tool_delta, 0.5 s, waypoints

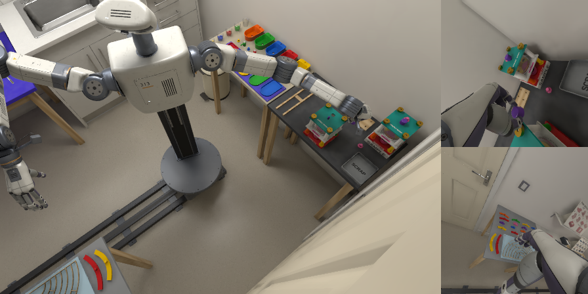R -673 872 311, 0 100 0, 30 0 -95, 96, tips 15 -12 123, 21 106 124, 4 106 125, -13 107 122, -28 104 102. L 555 1086 695, -4 96 27, -98 1 -17, 10, tips 15 -31 124, 16 -66 125, 6 -45 63, -10 -43 56, -22 -41 51. Base. Camera 1276, -5 88 47, 100 6 0

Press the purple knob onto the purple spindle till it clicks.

R500499499500500500500 L454571504503500514490t501490497i501510497m500500500r500501500l501501500 B500500500
